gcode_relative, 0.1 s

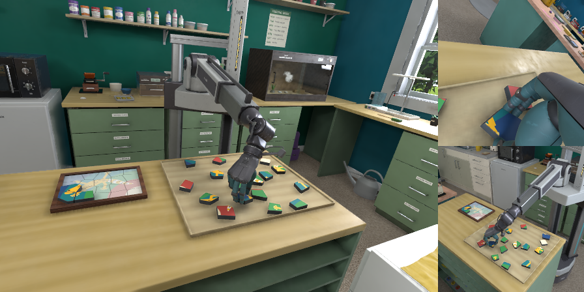R 730 230 41, 0 0 -100, 85 -52 0, 36, tips 15 18 122, 24 68 123, 7 70 123, -8 29 71, -16 30 61. Base. Camera 1405 136 490, -92 0 -38, -4 100 9

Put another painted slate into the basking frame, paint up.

G91 G1 X0.4 Y-17.1 Z10.8 A-0.4 B0.1 C1.8 S20.8
M100 (ring) 0.0 -0.3 -1.1
M100 (little) -0.8 0.2 -1.6
